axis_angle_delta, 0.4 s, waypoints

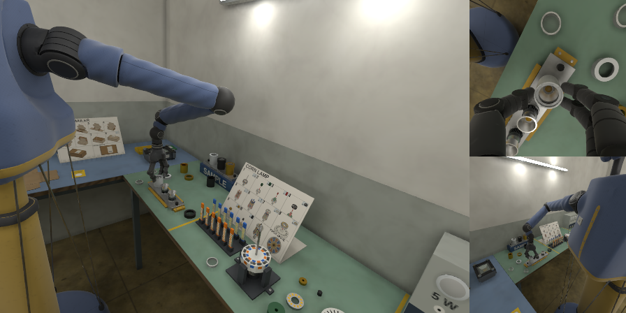R 448 -444 83, 0 -1 -100, 90 -45 0, 45, tips 0 -35 177, 15 34 178, -15 33 178. Base. Camera -833 -720 730, 93 -12 -36, -9 -99 10

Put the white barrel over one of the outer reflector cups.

position: 0.0 0.1 -0.2; rotation: 0.47 0.88 -0.06 0.1; gripper: 5.5; thumb: 0.0 -0.4 0.0; index: 0.0 0.5 0.0; middle: 0.0 0.5 0.0
base: 0.0 0.0 0.0
